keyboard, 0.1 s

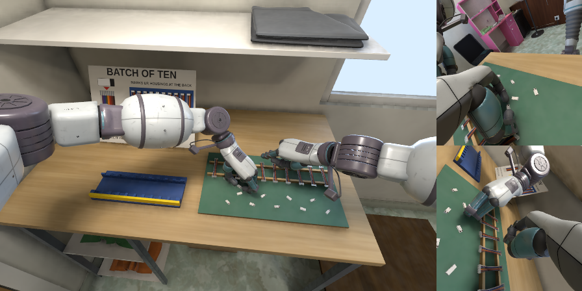R 227 546 452, 9 91 41, -81 -17 55, 0, tips 44 95 117, 39 131 153, 7 49 80. L 76 621 407, 5 100 -3, -81 6 58, 8, tips 25 -38 133, 26 -79 135, 9 -54 93. Base. Head 0 46. Camera 630, 0 72 70, 100 0 0

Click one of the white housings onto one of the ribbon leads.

L> x1 thumb 0 -2 0 index 0 1 0
